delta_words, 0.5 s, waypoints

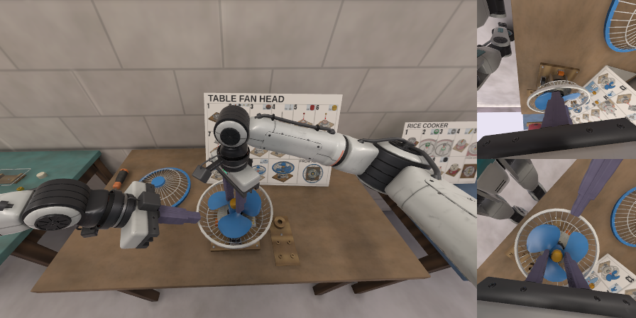R -11 415 257, 0 100 0, -62 0 78, 39. L -120 411 207, 60 74 29, -42 -1 91, 0. Base. Camera 571, 0 68 73, 100 0 0

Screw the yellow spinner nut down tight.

R up 1 away 1 ccw 62 L right 1 open 1 B500500500
